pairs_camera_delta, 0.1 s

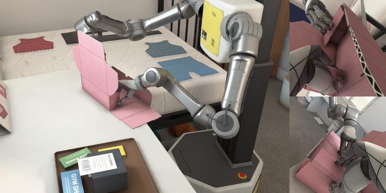R -222 -127 1621, -1 95 30, 60 24 -76, 53, tips 15 27 135, 24 94 139, 6 99 136, -11 104 131. L -121 29 1482, -46 83 31, 73 55 -41, 0, tips 18 -49 132, 20 -61 136, 6 -60 136, -11 -61 131. Base. Camera 1578, 1 -86 -51

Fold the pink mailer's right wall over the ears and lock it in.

R: position x=-2 y=+2 z=-1 rotation rx=+0.4 ry=-0.8 rz=-0.2 grip=+21 thumb thumb_x=-4 thumb_y=-27 thumb_z=-3 index index_x=+1 index_y=+0 index_z=-5 middle middle_x=+0 middle_y=-4 middle_z=-1 ring ring_x=+0 ring_y=-8 ring_z=+0 | L: position x=-1 y=+13 z=+5 rotation rx=+0.4 ry=+0.1 rz=-0.8 thumb thumb_x=+2 thumb_y=-25 thumb_z=-13 index index_x=+1 index_y=+21 index_z=-9 middle middle_x=+0 middle_y=+12 middle_z=-6 ring ring_x=+0 ring_y=+4 ring_z=-2 | base forward=+0 left=+0 turn_left=+0.0
